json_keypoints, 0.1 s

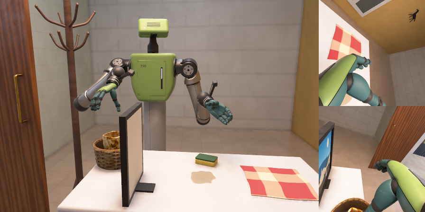R 577 -113 1076, 34 16 -93, 88 -42 24, 96, tips 15 -21 118, 21 115 119, 4 115 120, -12 116 116, -28 110 98. L 486 379 1067, 98 -18 6, -19 -88 43, 96, tips 15 12 123, 21 -106 124, 4 -106 125, -13 -107 122, -28 -104 102. Camera 1623 281 1305, -97 -15 -19, -15 99 -1
{"right": {"points": [536.3, -132.6, 1187.0, 526.0, -88.7, 1061.6, 627.6, -137.0, 1090.0], "thumb": [14.7, -20.7, 117.8], "index": [20.7, 114.8, 118.6], "middle": [3.9, 115.3, 120.2], "ring": [-12.2, 115.8, 116.4], "little": [-27.5, 110.1, 98.2]}, "left": {"points": [368.2, 401.0, 1059.5, 475.1, 328.0, 1091.5, 497.0, 430.6, 1041.9], "thumb": [15.0, 11.9, 123.1], "index": [21.1, -105.6, 124.2], "middle": [4.0, -106.2, 125.3], "ring": [-12.6, -106.9, 121.5], "little": [-28.2, -104.4, 102.2]}}

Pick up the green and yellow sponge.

{"right": {"points": [536.1, -132.7, 1186.8, 525.8, -88.8, 1061.4, 627.4, -137.0, 1089.8], "thumb": [14.6, -20.9, 117.7], "index": [20.7, 114.7, 118.7], "middle": [4.2, 114.7, 120.5], "ring": [-12.6, 115.3, 116.8], "little": [-28.4, 112.7, 95.5]}, "left": {"points": [368.9, 401.2, 1059.0, 475.7, 327.4, 1089.3, 497.6, 430.4, 1040.8]}}
